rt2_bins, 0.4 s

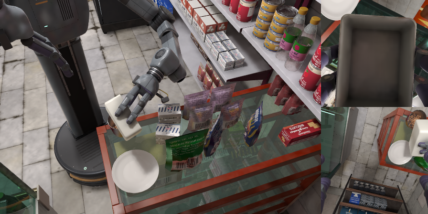R 611 -211 474, 0 0 -100, 0 100 0, 151, tips 22 -87 176, 22 87 176, -22 87 176, -22 -87 176. L 613 0 173, 31 -89 -32, 49 -13 86, 94, tips 22 59 176, 22 -54 176, -22 -56 176, -22 57 176. Camera 1126 -207 884, -52 37 -77, 58 82 0

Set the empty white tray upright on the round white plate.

0 128 128 128 128 128 128 0 128 128 128 128 128 128 128 128 128 128 128 128 154 120 124 183 116 112 121 128 128 128 128 128 128 128 128 128 128 128 128
